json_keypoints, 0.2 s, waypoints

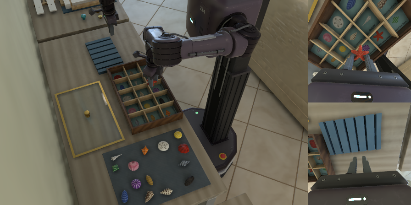R 410 -424 132, 0 0 -100, 0 -100 0, 16. L 322 -23 104, 0 0 -100, -79 -61 0, 34. Base. Camera 687 898 1198, -23 -57 -79, -93 37 0
{"right": {"points": [409.4, -423.9, 251.7, 409.6, -405.6, 131.7, 409.6, -441.6, 131.6]}, "left": {"points": [322.1, -23.3, 224.3, 300.7, -39.4, 104.2, 343.5, -6.2, 104.4]}, "base": [0.0, 0.0, 0.000]}

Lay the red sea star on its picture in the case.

{"right": {"points": [408.7, -423.1, 251.8, 409.6, -405.0, 131.8, 409.5, -441.0, 131.8]}, "left": {"points": [296.0, -96.5, 208.7, 270.2, -98.5, 88.7, 322.3, -94.1, 88.8]}, "base": [-0.2, 0.3, 0.000]}
